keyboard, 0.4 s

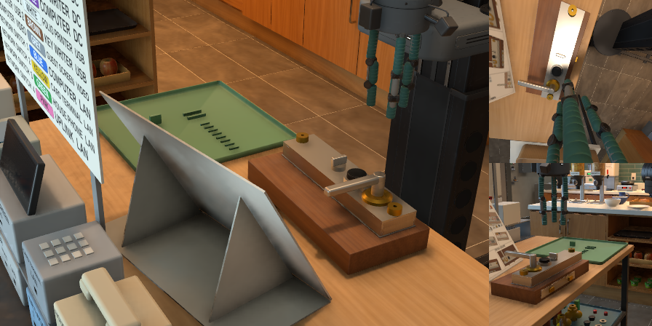R 257 513 1139, -1 100 -1, 4 1 100, 49. Camera 1567, 0 49 87, 100 -1 0

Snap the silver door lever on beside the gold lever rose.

esc
